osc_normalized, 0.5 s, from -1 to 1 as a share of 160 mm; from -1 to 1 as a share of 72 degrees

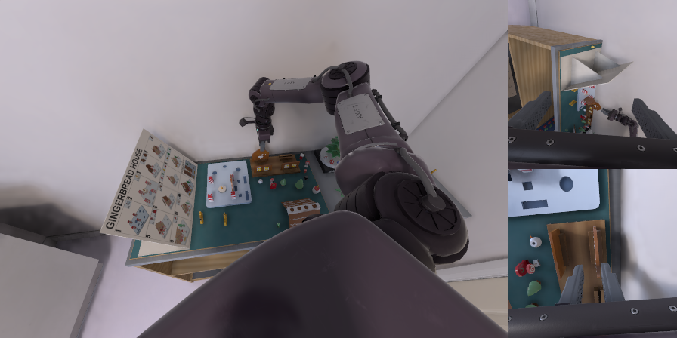R 554 -439 137, 0 0 -100, 87 -50 0, 23. L 263 439 365, 66 -56 -50, 45 -23 86, 110. Base. Head -38 52. Camera 113 -46 716, 48 -38 -79, -61 -79 0

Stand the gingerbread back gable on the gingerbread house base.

[0.025, -0.006, -0.045, 0.002, 0.003, 0.000, 0.58, -0.002, 0.002, 0.000, 0.000, 0.000, 0.000, -1.00, 0.000, 0.000, 0.000, 0.000, 0.000]
